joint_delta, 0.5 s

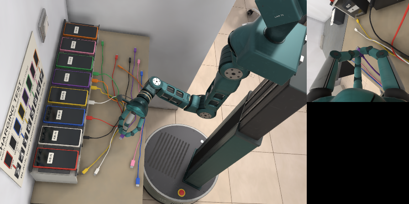R joints -10 -8 114 95 -74 104, 339 278 85, 5 86 -51, -4 -51 -86, 7, tips 0 -4 146, 13 8 151, -13 8 151. Torso joints 663. Base. Camera 205 733 1228, 7 -49 -87, -89 -41 17

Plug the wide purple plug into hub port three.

R387427587379901520493t500500500i484490490m516490491 B500500500
